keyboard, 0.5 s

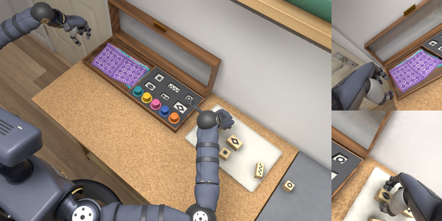R 224 1045 541, 1 100 0, 74 0 68, 40, tips 15 19 125, 24 74 126, 6 74 125, -10 40 66, -21 39 59. L -326 913 874, 7 100 -5, -64 0 -77, 19, tips 15 -23 124, 15 -70 126, 6 -43 74, -10 -41 66, -21 -39 60. Base. Camera 1081, 2 86 51, 100 -2 0

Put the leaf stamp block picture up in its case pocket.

R> x27 thumb 0 0 -1 index 0 0 -1 middle 0 -6 0 L> x1
